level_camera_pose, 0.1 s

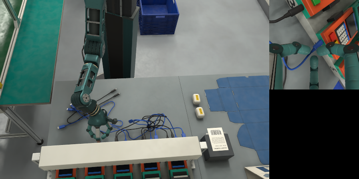R -125 1029 341, 6 78 -63, -83 -31 -46, 15, tips 0 -17 137, 13 7 135, -13 8 135. Base. Camera 1086, 4 85 52, 100 -4 0
R469757335506578437417469454015t500500500i500500500m500500500 B500500500

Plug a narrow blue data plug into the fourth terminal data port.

R469754338506578437417469454029t500495501i506504502m493504502
